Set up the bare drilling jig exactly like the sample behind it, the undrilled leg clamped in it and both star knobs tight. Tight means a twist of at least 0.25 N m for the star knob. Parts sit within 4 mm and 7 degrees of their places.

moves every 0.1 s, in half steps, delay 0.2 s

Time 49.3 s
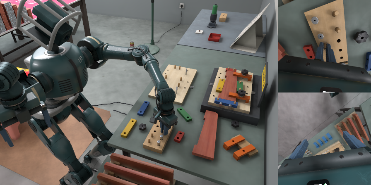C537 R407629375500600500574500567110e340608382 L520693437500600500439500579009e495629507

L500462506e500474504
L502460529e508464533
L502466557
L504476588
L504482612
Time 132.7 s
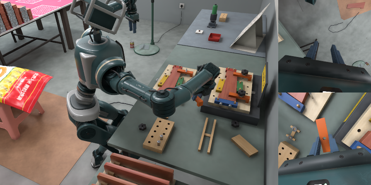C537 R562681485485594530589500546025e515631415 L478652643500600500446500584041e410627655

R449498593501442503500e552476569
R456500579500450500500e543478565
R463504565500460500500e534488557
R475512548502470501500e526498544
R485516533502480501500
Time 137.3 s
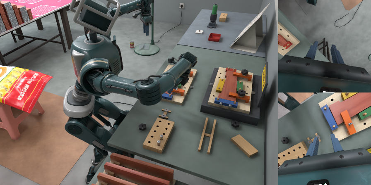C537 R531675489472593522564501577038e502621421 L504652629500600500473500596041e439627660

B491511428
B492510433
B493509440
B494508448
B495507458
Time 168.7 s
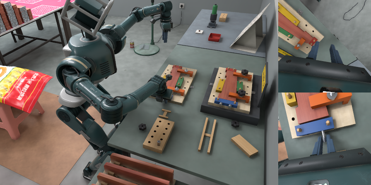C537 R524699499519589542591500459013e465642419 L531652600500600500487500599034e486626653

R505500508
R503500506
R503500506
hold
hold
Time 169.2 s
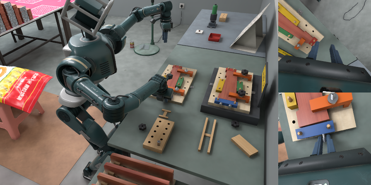C537 R525699501519589542591500459013e467642421 L531652600500600500487500599034e486626653

hold
R500500500500500500510
R500500500500500500507
hold
hold
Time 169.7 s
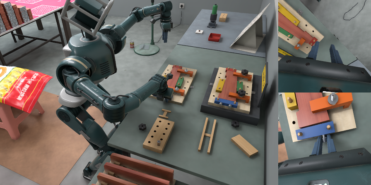C537 R525699502519589542591500459020e468642421 L531652600500600500487500599034e486626653

R498500498
R495500492
R495500490
R497500490
R497500494
hold
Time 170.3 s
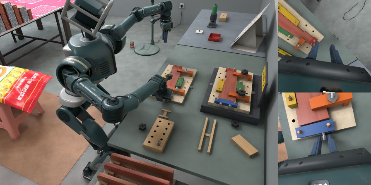C537 R525699500519589542591500459020e467642420 L531652600500600500487500599034e486626653

hold
R500500500500500500479
hold
hold
hold
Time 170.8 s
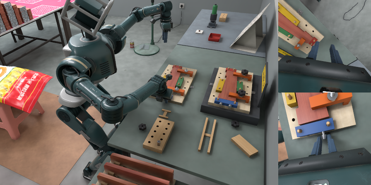C537 R524699500519589542591500459015e466642420 L531652600500600500487500599034e486626653

hold
R502500502
R503500506
R503500508
R503500508
R503500506
R503500506
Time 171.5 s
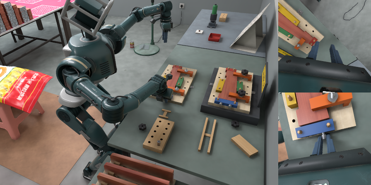C537 R525699501519589542591500459013e467642420 L531652600500600500487500599034e486626653

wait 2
R500500502500500500500
R500498502
hold
R502498504500500500513
hold
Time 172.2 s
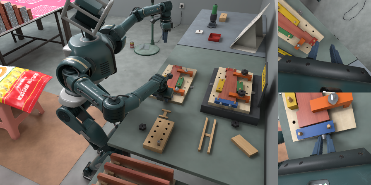C537 R525699501518589542591500459013e468642421 L531652600500600500487500599034e486626653

hold
hold
R498498498
R495484492
R494468480498498500500
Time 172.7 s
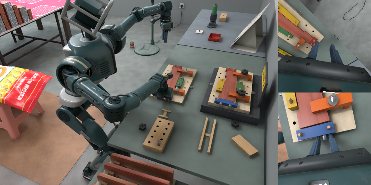C537 R525698502518589542591500459026e468642421 L531652600500600500487500599034e486626653

R488462457486486505500
R482464431471474511500e494452497
R477468400457462512500
R475474374445454513500
R473478360439450509500
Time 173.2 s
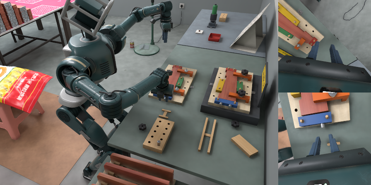C537 R522690490509595530596499472026e466635419 L531652600500600500487500599034e486626653

R475480356436448504500
R479482355435448496500e464462481
R483484357435448490500e449466472
R486488361438450485500
R488490369442452481500
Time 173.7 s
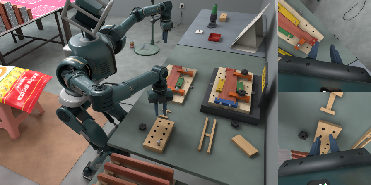C537 R516684452506597476598499520026e459624416 L531652600500600500487500599034e486626653

R492494388452458480500
R494500412462466481500
R496510438473476484500
R496518460483484489500
R498514480491492495500
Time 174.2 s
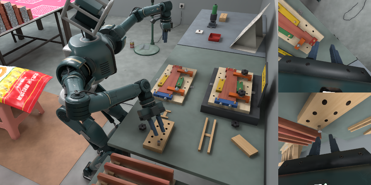C537 R513683422537575445583501556026e439625405 L531652600500600500487500599034e486626653

hold
hold
hold
R498510500
R498520498
R500522498
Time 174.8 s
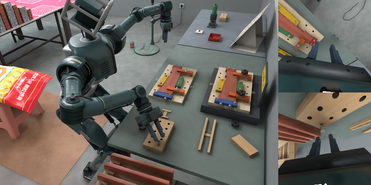C537 R513685418542570443580501560026e434627403 L531652600500600500487500599034e486626653

R500518500
R500516500
R500514500502500500473
R500508500
hold
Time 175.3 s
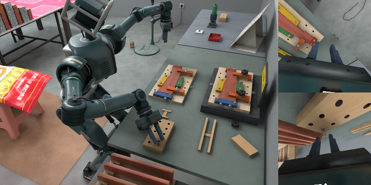C537 R513690418542570443580501560026e435629403 L531652600500600500487500599034e486626653

hold
hold
hold
R500498500
R500482500
R500464502
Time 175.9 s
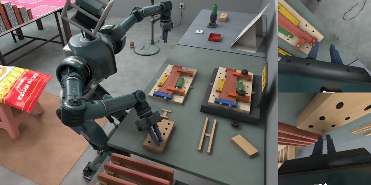C537 R513691418542571443580501560013e435630403 L531652600500600500487500599034e486626653

R499456506502502502500e498476504 L500500500
R497460514507508505500
R496476543522518516500
R493494577540530525500
R489508607557540527500
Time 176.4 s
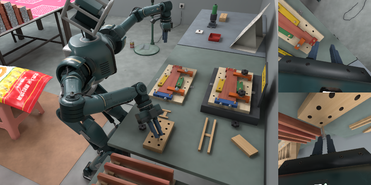C537 R512682421537575445583501557013e435625404 L531652600500600500487500599034e487626653

R487516628567548528500
R490522635572550524500e548512520
R494524637576550517500e529526509
R498524637579550509500e510542497
R502524634578550501500e491548487
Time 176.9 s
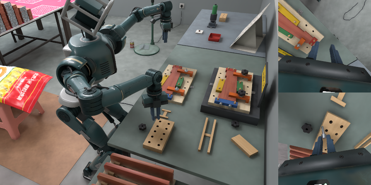C537 R510685453502599489598500518013e450624411 L531652600500600500487500599034e487626653

R503524626574548495500
R506524616567544490500
R509524596557538487500
R507524576545530486500
R505526552531522489500
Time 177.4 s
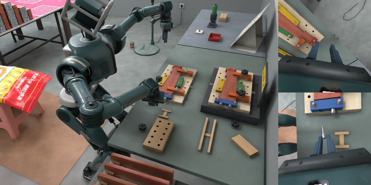C537 R510692487513585552597501474013e449637408 L531652600500600500487500599034e486626653

R503526532519514492500
R501516514510506495500
R500506504504502498500
hold
hold
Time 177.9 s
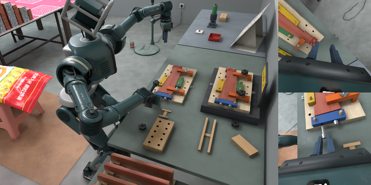C537 R511697498527571565592501461013e447646407 L531652600500600500487500599034e487626653

hold
R500502502
R500506504
R503508506
R503506506
R503502506
R503500506
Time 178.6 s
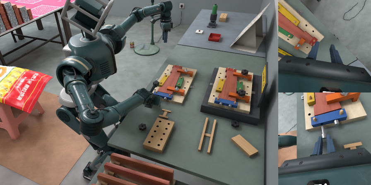C537 R512698498527571565592501461013e447646408 L531652600500600500487500599034e487626653

R503500508
R503500508
R505500508
R505498508
R500500500
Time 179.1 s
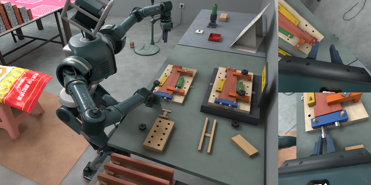C537 R512699500527571565592501461013e449646408 L531652600500600500487500599034e487626653

hold
hold
hold
R500500500
hold
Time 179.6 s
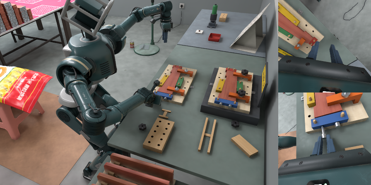C537 R513699501528570565592501461013e450647409 L531652600500600500487500599034e487626653

hold
R500498500
R500496498
R502496500
R502498504
R503500506
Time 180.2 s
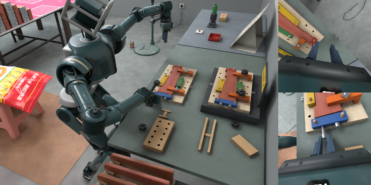C537 R513698500527571565592501461013e449646408 L531652600500600500487500599034e487626653

R503500508
R505500510
R505500510
R505500510
R505500510
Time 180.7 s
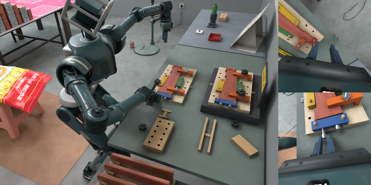C537 R514698502527571565592501461013e451646409 L531652600500600500487500599034e487626653

R503500512
R503498512
R503498510
R505500508
R503500506
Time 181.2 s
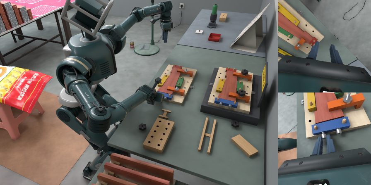C537 R515698505527571565592501461013e454646411 L531652600500600500487500599034e487626653

R502500504
hold
hold
L516516497500510500466
L534536493500522500500
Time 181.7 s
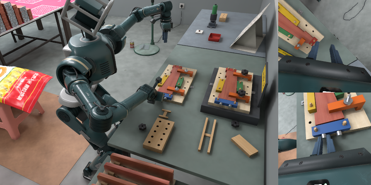C537 R515698506528571565592501461013e455646412 L531652600500600500487500599034e487626653

L555560487500532500500
L571578484500542500500
L575590483500546500500
R500500502 L569594486500542498500
L555586489500534498500e528506479
